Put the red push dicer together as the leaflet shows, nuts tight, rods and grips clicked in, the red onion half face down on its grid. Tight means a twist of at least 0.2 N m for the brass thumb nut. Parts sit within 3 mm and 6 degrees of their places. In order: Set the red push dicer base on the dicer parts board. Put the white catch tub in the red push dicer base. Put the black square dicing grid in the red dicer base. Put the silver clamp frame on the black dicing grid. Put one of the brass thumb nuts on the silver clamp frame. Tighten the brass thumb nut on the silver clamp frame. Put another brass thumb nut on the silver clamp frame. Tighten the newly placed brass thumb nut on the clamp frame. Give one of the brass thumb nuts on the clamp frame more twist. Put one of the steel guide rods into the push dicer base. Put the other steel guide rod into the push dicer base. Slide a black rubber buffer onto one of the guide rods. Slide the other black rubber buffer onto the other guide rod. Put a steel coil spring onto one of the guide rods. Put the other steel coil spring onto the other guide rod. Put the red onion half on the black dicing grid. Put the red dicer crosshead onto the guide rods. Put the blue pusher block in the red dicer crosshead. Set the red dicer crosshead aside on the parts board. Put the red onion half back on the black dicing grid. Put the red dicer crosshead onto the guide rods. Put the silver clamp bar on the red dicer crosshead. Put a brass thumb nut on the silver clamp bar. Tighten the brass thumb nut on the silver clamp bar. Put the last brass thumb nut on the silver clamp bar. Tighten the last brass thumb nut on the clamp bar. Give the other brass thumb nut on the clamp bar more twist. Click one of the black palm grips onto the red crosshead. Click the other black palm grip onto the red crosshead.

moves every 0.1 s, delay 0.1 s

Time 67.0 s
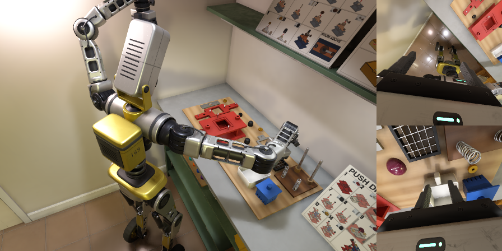C541 R600727438476597490539500408042e566660390 L452607534500600500580500440110e394587508

hold
R500501500500500500488
R500506501
R499513502
R499517502
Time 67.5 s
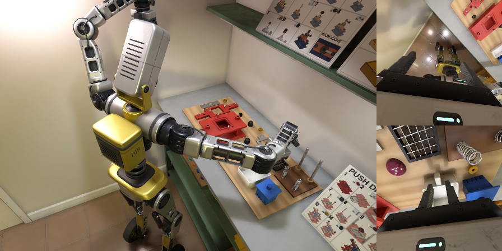C541 R600728438476597490539500408030e566661390 L452607534500600500580500440110e394587508

R500517501
R500515500
R500513500
R500510500
